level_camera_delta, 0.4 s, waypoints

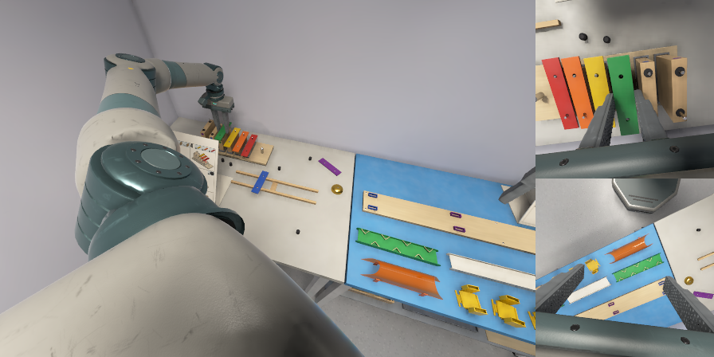R 423 280 127, 0 100 0, -63 0 78, 128. L -210 655 791, 0 100 0, -96 0 29, 32. Base. Head 51 52. Camera 1548, 0 80 61, 100 0 0

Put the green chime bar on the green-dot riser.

R500500500 L500512500500500500499 B500500500
